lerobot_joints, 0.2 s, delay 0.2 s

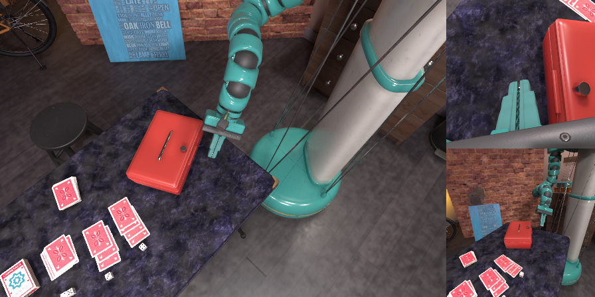R joints -68 2 29 29 41 -27 3, 434 272 106, 36 50 -79, 93 -15 33, 1. Torso joints 781. Camera 395 641 835, 1 -46 -89, -100 2 -2
{"j1.pos": -67.8, "j2.pos": 2.4, "j3.pos": 28.8, "j4.pos": 29.2, "j5.pos": 41.0, "j6.pos": -26.6, "j7.pos": 3.1, "grip.pos": 1, "t1.pos": 780.9}

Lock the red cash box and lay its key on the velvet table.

{"j1.pos": -83.3, "j2.pos": -0.5, "j3.pos": 29.0, "j4.pos": 26.9, "j5.pos": 25.8, "j6.pos": -24.1, "j7.pos": 6.5, "grip.pos": 0, "t1.pos": 781.0}
